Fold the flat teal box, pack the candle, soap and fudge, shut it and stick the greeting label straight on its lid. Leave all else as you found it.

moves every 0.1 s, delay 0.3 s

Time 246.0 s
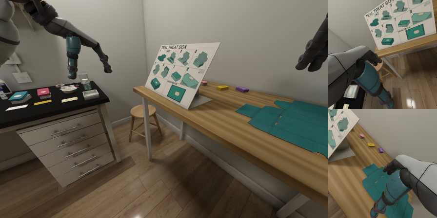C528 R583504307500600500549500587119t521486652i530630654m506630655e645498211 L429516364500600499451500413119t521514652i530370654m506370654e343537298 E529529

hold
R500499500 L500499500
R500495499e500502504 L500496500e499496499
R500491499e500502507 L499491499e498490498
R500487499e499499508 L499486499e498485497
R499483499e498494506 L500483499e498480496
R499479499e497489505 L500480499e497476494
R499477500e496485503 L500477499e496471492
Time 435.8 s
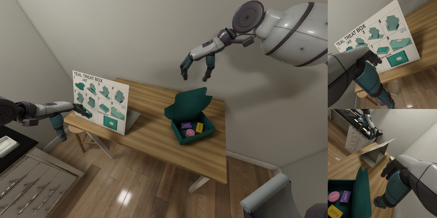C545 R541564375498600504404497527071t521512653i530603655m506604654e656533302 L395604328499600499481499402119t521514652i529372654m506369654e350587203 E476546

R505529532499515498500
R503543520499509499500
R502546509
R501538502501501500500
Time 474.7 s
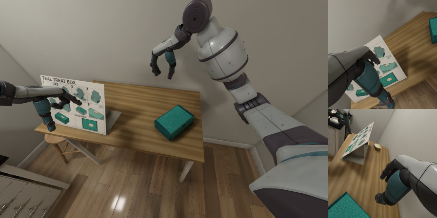C545 R501562374500600500415500553050t521522653i530593654m506593654e601585336 L396584329500600500480500402086t521514652i522371653m508446593e341558204 E476546

B526543494
B526543494
B525542494
B525542494
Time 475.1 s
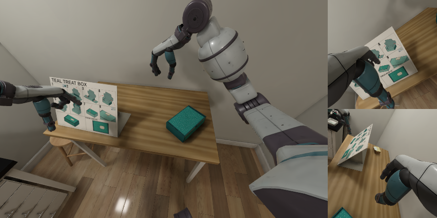C545 R501562374500600500415500553050t521523653i530593654m506593654e601585336 L396584329500600500480500402086t521514652i522371653m508446593e341558204 E476546

B524541494
B524540494
B523539494
B523538495
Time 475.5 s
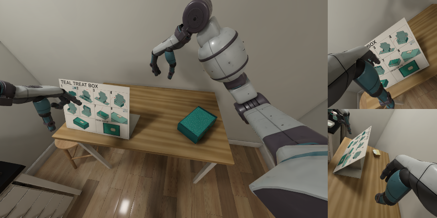C545 R501562374500600500415500553050t521523653i530593654m506593654e603585336 L396584329500600500480500402086t521514652i522371653m508446593e343558203 E476546

B522536495
B521535495
B520534495
B519532496
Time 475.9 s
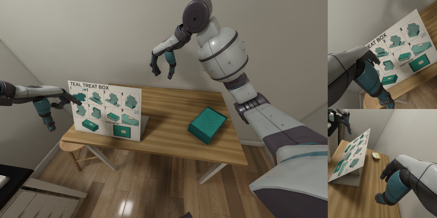C545 R501562374500600500415500553050t521523653i530593654m506593654e603585336 L396584329500600500480500402086t521514652i522371653m508446593e343558203 E476546

B518530496
B517529496
B516528496
B515526496
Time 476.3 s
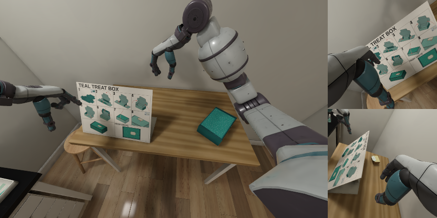C545 R501562374500600500415500553050t521523653i530593654m506593654e603585336 L396584329500600500480500402086t521514652i522371653m508446593e343558204 E476546

B514523497
B513521497
B511519497
B510517497
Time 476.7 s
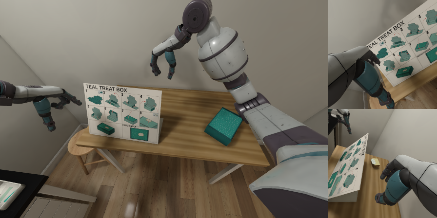C545 R501562374500600500415500553050t521523653i530593654m506593654e602585336 L396584329500600500480500402086t521514652i522371653m508446593e341558204 E476546

B509515498
B508513499
B506511499
B505508499
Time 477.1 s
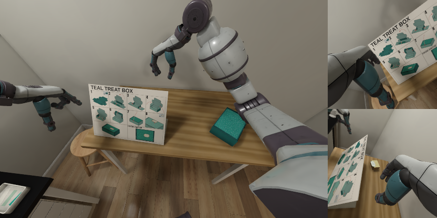C545 R501562374500600500415500553050t521523653i530593654m506593654e601585336 L396584329500600500480500402086t521514652i522371653m508446593e341558204 E476546

B504506499
B502504499
hold
hold
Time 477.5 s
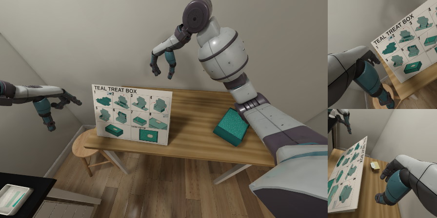C545 R501562374500600500415500553050t521523653i530593654m506593654e601585336 L396584329500600500480500402086t521514652i522371653m508446593e341558204 E476546

hold
hold
hold
hold
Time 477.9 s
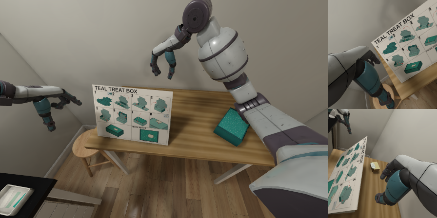C545 R501562374500600500415500553050t521522653i530593654m506593654e601585336 L396584329500600500480500402086t521514652i522371653m508446593e341558204 E476546

hold
hold
Ri500501500m500501500 L500500501t500495501
Rt500496499i500504500m500504500 L497502507501502500500t500492501i500503501
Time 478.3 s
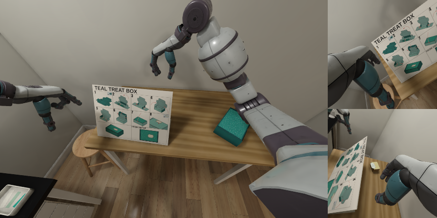C545 R501562374500600500415500553050t521523654i530593654m506593654e601585336 L396584329500600500480500402086t521514652i522371653m508446593e341558204 E476546

Rt500493499i500507500m500508500 L493503515502504499500t500489501i500507502
Rt500490500i500510500m500510500 L489505523503506498500t500489501i500510502
Rt500489500i500511500m500511500 L487506528503507498500t500489500i500510501
Rt500489500i500511500m500511500 L486507531504508498500t500490500i500510500
Rt500489500i500511500m500511500 L486507531504508498500t500489500i500509500
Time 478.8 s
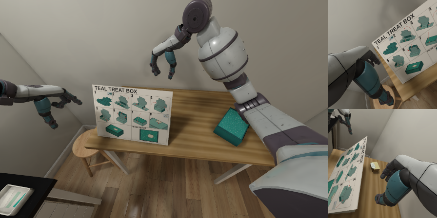C545 R501562374500600500415500553060t521518653i530598654m506599654e601585336 L394585333501600502476502403073t522504653i522376654m508446593e342560207 E476546

Rt500489500i500511500m500511500 L485507531504508498500t500489500i500510500
Rt500488500i500511500m500511500 L486506530504508498500t500489500i500510500
Rt500491500i500508500m500508500 L486506531504508498500t500490500i500510500e506507520
Rm500505500 L486507531504507498500t500491500i500510500e506506521
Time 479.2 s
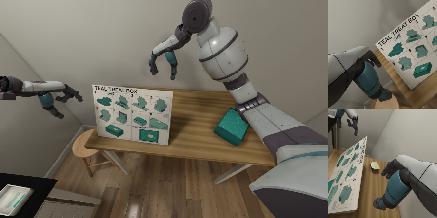C545 R501562374500600500415500553089t521504653i530613655m506613654e601585336 L389588345505600506466507406053t522491653i522389655m508446593e344564214 E476546

L487507531504508498500t500492500i500510500
L490509531505508498500t500492500i500511500
L494508532505508498500t500491500i501511500
L498510532504508498500t500497500i501506500
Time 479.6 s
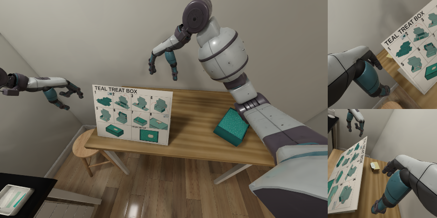C545 R501562374500600500415500553109t521493653i530623655m506623654e601585336 L383591357509599510456513411034t522478653i522402655m508446593e346567224 E476546

L504510531504508498500t500497500i501505500
L510511530504508498500t500500499i500504499
L516512527504507498500t501492498i501510498m500500498
L520512524504507499500t500498500i500501500m500500501
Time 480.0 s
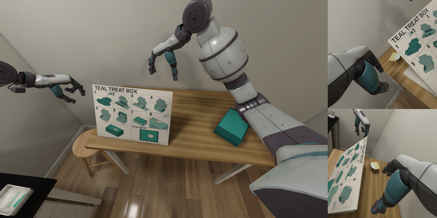C545 R501562374500600500415500553109t521493653i530623655m506623654e601585336 L382595372514598515445520419020t521471653i523414655m508446593e352572235 E476546

L523512521504506499500t500497500i500503500m500500499e513508520
L525512520503506499500t500492498i501508498m500500497e513507519
L526511519503505499500t499501500i499498500m500500501e513508519
L527512518503505499500m500500502e515510519
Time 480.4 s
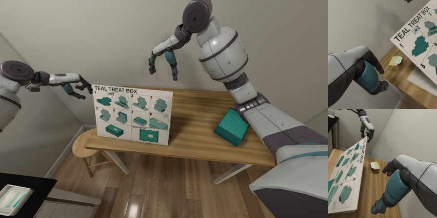C545 R501562374500600500415500553109t521493653i530623655m506623654e601585336 L389599381518597517439525425014t522467653i523419654m508446592e358576245 E476546

L526511518503505498500e516509519
L525511518503506498500e517508520
L526512518503506498500t500501501e517509520
L526512518503505499500
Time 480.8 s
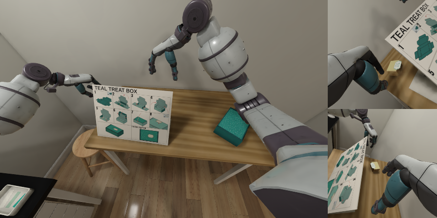C545 R501562374500600500415500553109t521493653i530623655m506623654e601585336 L399604388521596520434529431014t521466652i523418654m509446593e364580253 E476546

L522510516502504499500
L517507512502503499500
L510504507
L504501502501501500500
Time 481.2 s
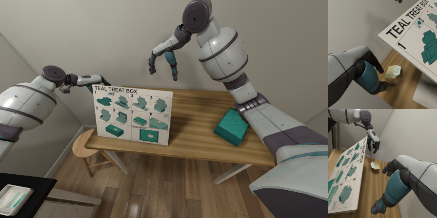C545 R501562374500600500415500553109t521493653i530623655m506623654e601585336 L410609396525594521429533437016t521468653i523417654m509446593e371583261 E476546

L500500500
hold
hold
L501507497503502495500
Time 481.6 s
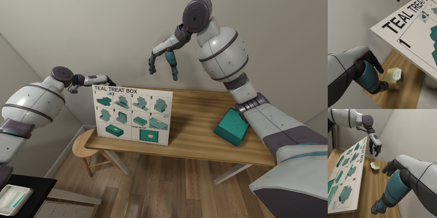C545 R501562374500600500415500553109t521493653i530623655m506623654e601585336 L414610398526594522428534440016t521468654i523417654m509446593e373584263 E476546

L502514495507505489500
L502524491511509483500
L503526491514511479500
L503530490515511477500
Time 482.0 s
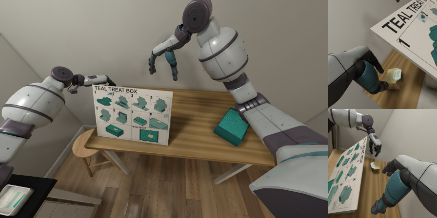C545 R501562374500600500415500553109t521493653i530623655m506623654e601585336 L414611398530592524428539442016t521468654i523417654m509446593e374588262 E476546

L505530492515511477500
L509527496511508482500
L514523502507505489500e524510514
L516515505503503495500e515502511
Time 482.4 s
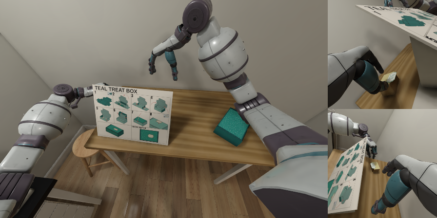C545 R501562374500600500415500553109t521493653i530623655m506623654e601585336 L417622394562571534439571465016t521468654i523417654m509446593e385603261 E476546

L514507506
L512502505
L509500505
L505500503
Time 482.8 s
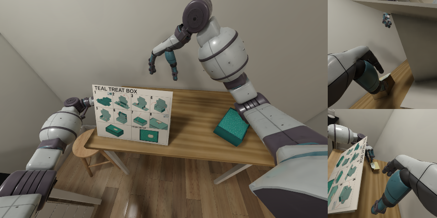C545 R501562374500600500415500553109t521493653i530623655m506623654e601585336 L422629395571561536445579472016t521468654i523417654m509446593e393606266 E476546

hold
hold
hold
Lt500495500i500502501
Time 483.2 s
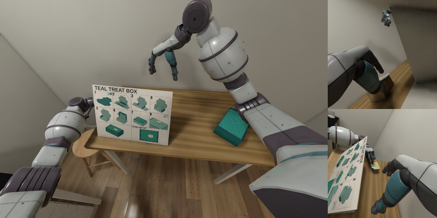C545 R501562374500600500415500553109t521493653i530623655m506623654e601585336 L425629396570562535445579472016t521468654i523417654m509446593e394606267 E476546

Lt500494500i500504501
Lt500494500i500505500
Lt500494500i501507500
Lt500495500i501507500
Lt500495500i501506500
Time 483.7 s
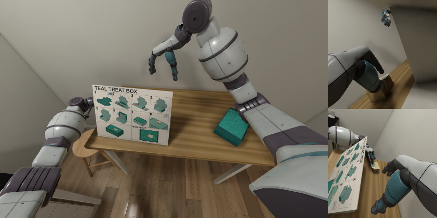C545 R501562374500600500415500553109t521493653i530623655m506623654e601585336 L425629396570562535445579472008t521462654i523421655m509446593e394606267 E476546

Lt500495500i501507500
Lt500494500i501507500
Lt500494499i501507499
Li501505498
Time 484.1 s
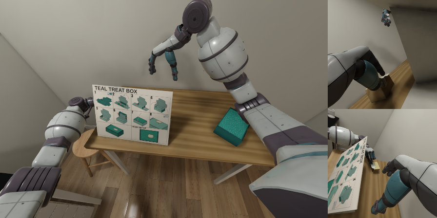C545 R501562374500600500415500553109t521493653i530623655m506623654e601585336 L425629396570562535445579472000t521457654i524429656m508446593e394606267 E476546

Lt501490496i502510496m500500497
Lt502485494i503515494m500501496
Lt502484494i503517493m500500496
Lm500500496
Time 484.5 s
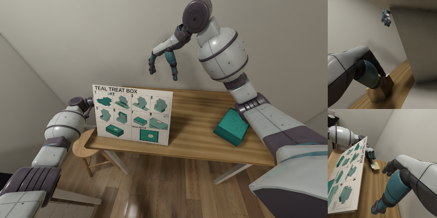C545 R501562374500600500415500553109t521493653i530623655m506623654e601585336 L425629396570562535445579472000t521452653i525434655m508446592e394606267 E476546

Lm500500496
Lm500500496
Lm500500496
Lm500500496
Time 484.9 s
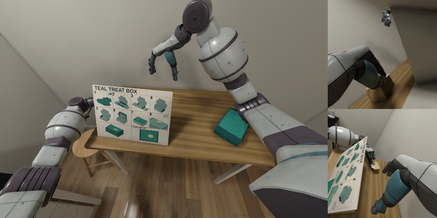C545 R501562374500600500415500553109t521493653i530623655m506623654e601585336 L425629397571562535445579472000t522450652i526435654m509446587e394606267 E476546

Lm500500496
hold
Lt503486495m500499497
hold
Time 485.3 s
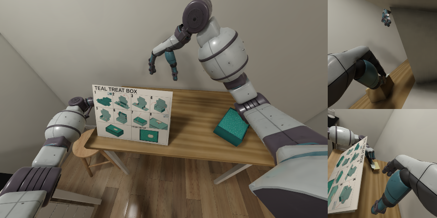C545 R501562374500600500415500553109t521493653i530623655m506623654e601585336 L425629397571561535445579472000t521450652i526435654m509446581e394606267 E476546

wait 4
L500498500
L501495500
L502492500
L502490500
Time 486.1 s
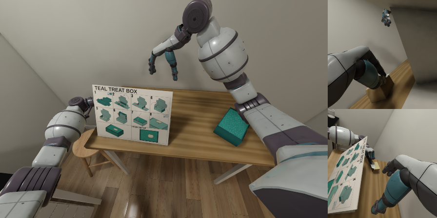C545 R501562374500600500415500553109t521493653i530623655m506623654e601585336 L425629397571561535445579472000t522450652i526435654m509445579e394606267 E476546

L502489501
L503488502
L503488502
L504489502
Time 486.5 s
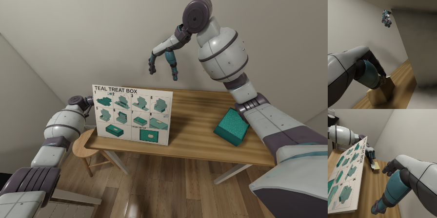C545 R501562374500600500415500553109t521493653i530623655m506623654e601585336 L426626397570562535445579472000t522450652i526435654m509445579e393606266 E476546

L503493501
hold
L500500500
hold
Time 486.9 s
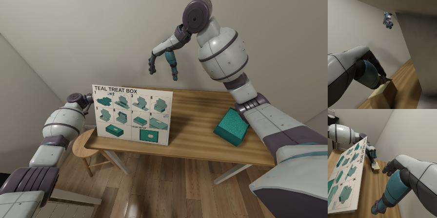C545 R501562374500600500415500553109t521493653i530623655m506623654e601585336 L427621398570562535445579472000t522450652i526435654m509445579e393605267 E476546

hold
R498499503500496500500 L499494500
R496498506501492500500 L498487501t504486495m500499500
R493497510501488500500 L496479502
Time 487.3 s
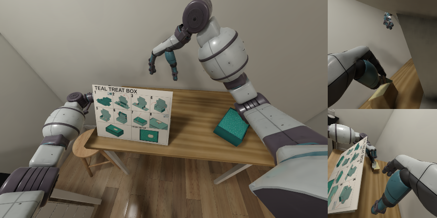C545 R501562374500600500415500553109t521493653i530623655m506623654e601585336 L427621398570562535445579472000t522450652i526435654m509445579e393605267 E476546

R492497512501485500500 L496476502e491491500
R491496514501484500500 L495472502501499500500e489491498
R491496514501484500500 L495469501501498500500
R491495513502484501500 L494462499502497500500
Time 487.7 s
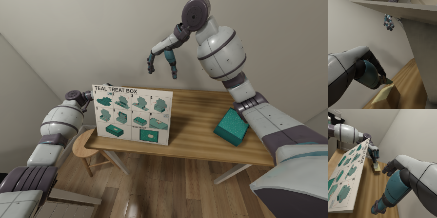C545 R499561377500600501409500542109t521493653i530623655m506623654e598584338 L426615398570562535445579472000t522450652i527435654m509444579e391603267 E476546

R492497513502483501500 L493456498502495500500
R492496513501483500500 L493452498502494500500e484492490
R492496513501484500500 L493451497503494500500e483491489
R491496513501484500500e489486509 L496451494503494499500e483493487
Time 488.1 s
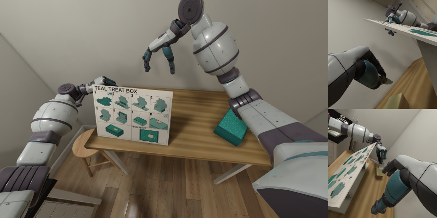C545 R496559383499600503401499517109t521493653i530623655m506623654e592582341 L424599398568561539446579471000t522450652i527435654m509444579e386600265 E476546

R491497513502484500500e495481509 L500452490503493499500e483496484
R492495513502484500500e492481510 L506451486504492499500e483497481
R493495512501484500500e486486509 L510450482505492500500
R492497512501484500500e487484509 L513453479504491500500
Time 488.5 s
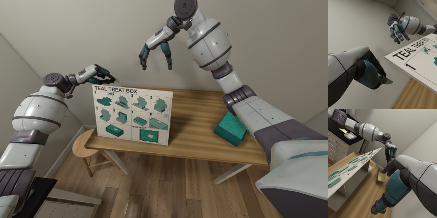C545 R492558389499600504400499494109t521493653i530623655m506623654e588577344 L422579397564560547448580469000t522450652i527435654m509444579e379597260 E476546

R491496513502484500500e491479509 L513454479504492499500
R492496512502487500500e492482507 L512461482504493499500
R494497509501490500500 L510470486503495499500
R497499505500494500500 L505483493502497500500
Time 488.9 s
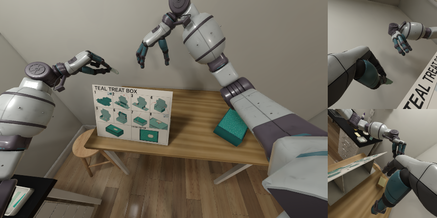C545 R490556393498600505403499474109t521493653i530623655m506623654e583570348 L425561391558558557451581467000t522450652i527435654m509444579e371594251 E476546

hold
L500500500
hold
hold
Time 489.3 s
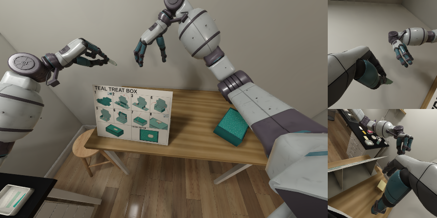C545 R487555396497600506408499462109t521493653i530623655m506623654e579567350 L428551387554556563453582467000t522450652i527435654m509444579e367592248 E476546

L500500500t505486495
B499498501
B497496501
B496493502
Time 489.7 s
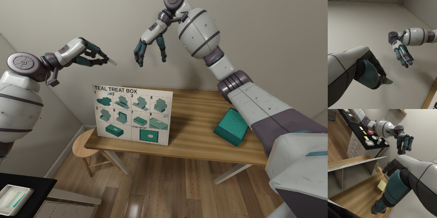C545 R487555396497600506407499462109t521493653i530623655m506623654e579567350 L428551386555555563454582468000t522450652i527435654m509444579e367592248 E476546

B494491503
B493489504
B491487504
B490484505
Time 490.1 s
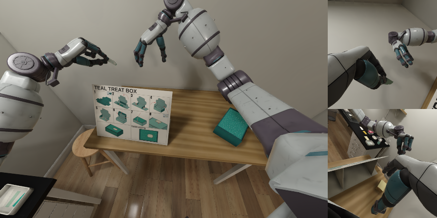C545 R488555396497600506407499462109t521493653i530623655m506623654e580567350 L428551386555555563454583468000t523450652i527435654m509444579e368592248 E476546

B489482506
B488480507
B487478507
B485476508
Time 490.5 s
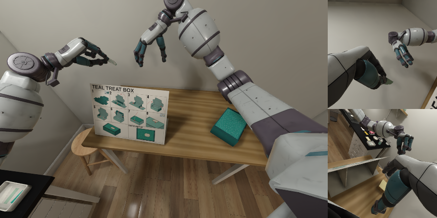C545 R488555396497600506407499462109t521493653i530623655m506623654e581567350 L428551387555555563454583468000t523450652i527435654m509444579e369592248 E476546

B484474508
R501500500 B483473509
B482471510
B480469511
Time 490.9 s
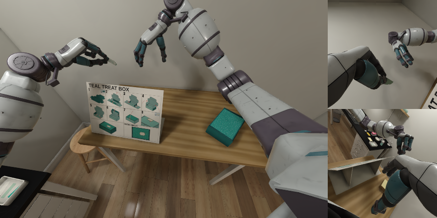C545 R488555396497600506407499462109t521493653i530623655m506623654e581567350 L428551386555555563454583468000t523450652i527435654m509444579e369592247 E476546

B479467511
B479465511
B478464511
B477463512
